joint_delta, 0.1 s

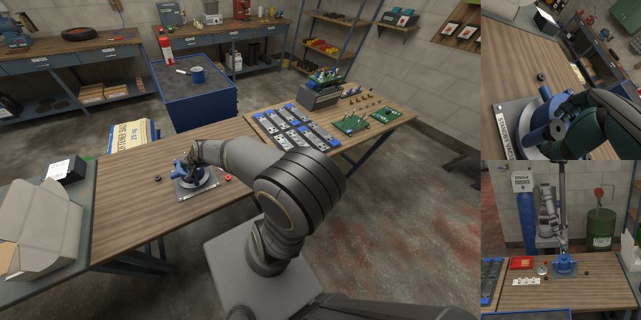R joints 13 -6 28 132 28 20 -34, 416 135 132, -1 0 -100, 90 44 -1, 38, tips 13 14 104, 20 65 105, 5 65 105. Torso joints 513. Base. Camera 7 125 660, 56 -28 -78, -45 -89 0

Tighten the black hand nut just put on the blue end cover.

R465569392435687665032501t500500500i500500500m500501500 B500500500
